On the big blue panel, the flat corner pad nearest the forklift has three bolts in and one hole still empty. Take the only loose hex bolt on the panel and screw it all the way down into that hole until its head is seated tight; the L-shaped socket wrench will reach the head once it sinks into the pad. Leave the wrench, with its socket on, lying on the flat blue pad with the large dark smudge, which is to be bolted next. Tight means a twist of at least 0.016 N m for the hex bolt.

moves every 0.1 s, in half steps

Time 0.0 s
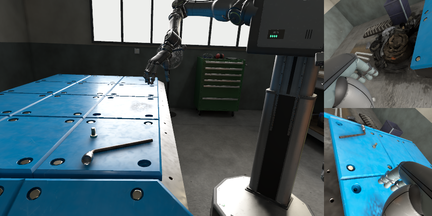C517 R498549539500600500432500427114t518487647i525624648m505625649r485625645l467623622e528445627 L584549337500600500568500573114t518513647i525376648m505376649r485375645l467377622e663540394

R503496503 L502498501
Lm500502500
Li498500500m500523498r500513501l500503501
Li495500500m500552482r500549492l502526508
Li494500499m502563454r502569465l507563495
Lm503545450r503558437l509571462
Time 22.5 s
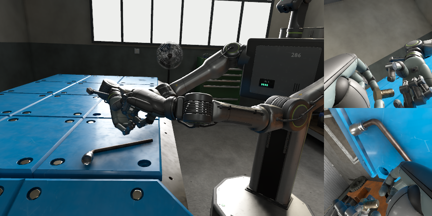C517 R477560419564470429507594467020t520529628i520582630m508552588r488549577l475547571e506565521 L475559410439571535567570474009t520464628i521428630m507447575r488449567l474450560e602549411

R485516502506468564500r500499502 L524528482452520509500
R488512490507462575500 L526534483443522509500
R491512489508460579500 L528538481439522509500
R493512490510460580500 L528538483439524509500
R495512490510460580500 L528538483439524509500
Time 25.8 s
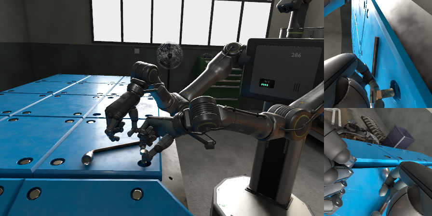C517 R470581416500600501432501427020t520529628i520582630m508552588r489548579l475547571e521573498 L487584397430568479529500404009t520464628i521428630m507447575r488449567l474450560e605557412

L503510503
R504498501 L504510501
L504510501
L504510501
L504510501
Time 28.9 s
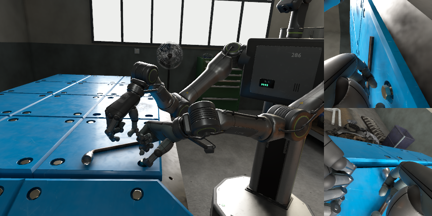C517 R470581416500600501432501427020t520529628i520582630m508552588r489548579l475547571e522573498 L487588397431569478529499404019t520470628i520418630m507448588r488452577l475453569e606558412

L549402462509492496500l500500501
L569394443512490495500
R504496499 L581390430514488496500
R522502481 L586388425514488496500
R547510460 L589388424516488494500
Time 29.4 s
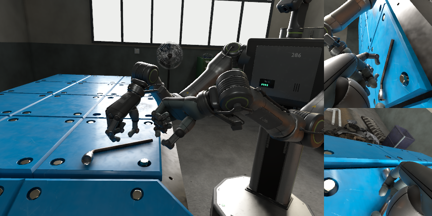C517 R471582415500600501432501427020t520529628i520582630m508552588r489548579l475547571e522573497 L502564384435573479537506407019t520470628i520418630m507448588r488452578l474453571e612558402

R576516433 L588386426516488494500
R592520420 L589386424516488494500
R587524423498500501500 L587386423516488494500
R572530438 L587384423516488494500
R544536463 L587384423516488494500
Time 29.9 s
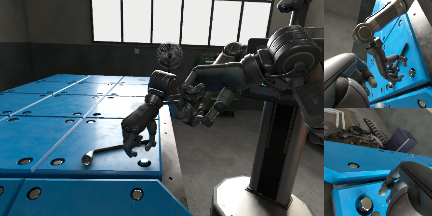C517 R487587400500600500432500427020t520529628i520582630m508552588r489548579l475547571e536577485 L520540367439578482545515412019t520470628i520418630m507448588r488452578l474453571e620550385

R524538482 L586386425514488494500
R507534496 L586386425514488494500
R504526501 L586386427514486494500
R501516502 L583390428514486494500
L581396430514488496500
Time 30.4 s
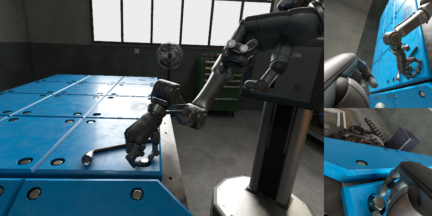C517 R489593398500600499432499427019t520529628i520582629m508552588r489548579l475547571e540581484 L539517351445582485554522419019t520470628i520418630m507448588r488452578l474453571e631533369

L570410439512490495500
L556426452509492496500
L536452471507494498500
L518476487
hold
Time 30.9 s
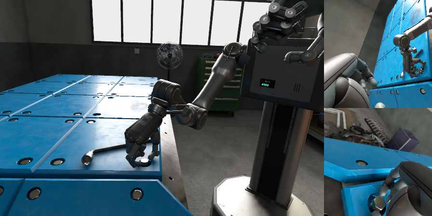C517 R489593398500600499432499427019t520529628i520581629m508552588r489548579l475547571e540581485 L548505343447584488558526423019t520470628i520418630m507448588r488452578l474453571e638521362

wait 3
Ri500501501
L498500506
L496500505
hold
hold
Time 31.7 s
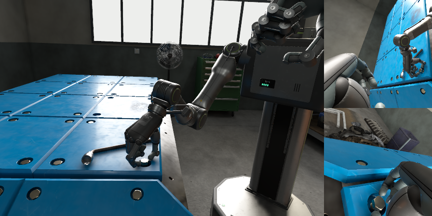C517 R489593398500600499432499427019t520529628i520581629m508552588r489548579l475547571e540581485 L548505343447584488559526423019t520470628i520418630m507448588r488452578l474453571e638521362

Ri499502501
hold
Ri499501501
Rt500504500i500497500
Rt501505500i501495500
hold
Ri500496500
Rt500501500i500496500
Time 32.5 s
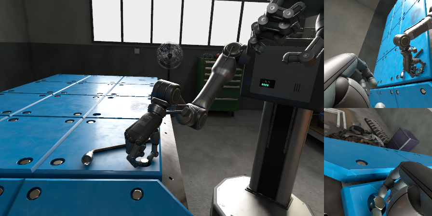C517 R489594398500600499432499427011t521535628i521576629m508552588r489548579l475547571e540581485 L548505343447584488558526423019t520470628i520418630m507448588r488452578l474453571e638521362

Rt500501500i500496500
Rt500503500i500501500
Rt500504500
Rt500499500i500499500
Rt500501499i501495499m500500499r500500498l500500499
Rt500504498i501492498m500500496r500500496l500500497
Rt500507497i501492497l501500497
Rm500500496r500500496l501501497
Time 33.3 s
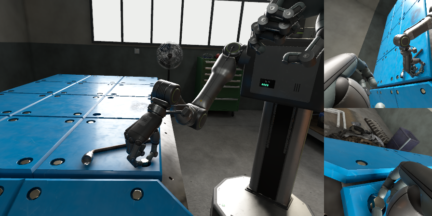C517 R489594398500600499432499427009t520537627i521574629m508552584r489547575l475547568e540581485 L547505343447584488559526423019t520470628i520418630m507448588r488452578l474453571e638521362

Rm500500496r500500497l501501497
Rt501506498m500500496r500500497l500500497
Rm500500496r500500497l500500497
R501498502500508500500m500500496r500501497l500500497
R501498502500518500500i501492497r500501497l500501497
